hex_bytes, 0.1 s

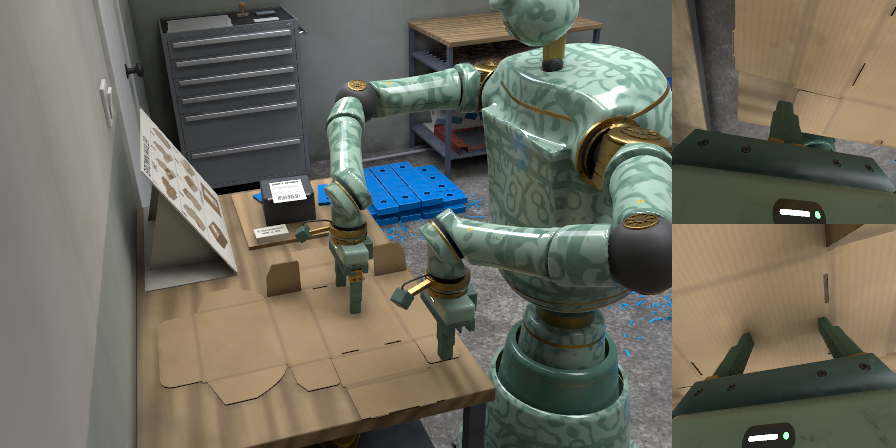R -19 720 1097, -6 100 -2, -26 1 97, 91. L 138 700 882, -1 100 0, -25 0 97, 0. Base. Camera 736, -3 46 89, 100 6 0

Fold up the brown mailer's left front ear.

7FE80481B7F97FC8072D7800800800800800800FFF800800800
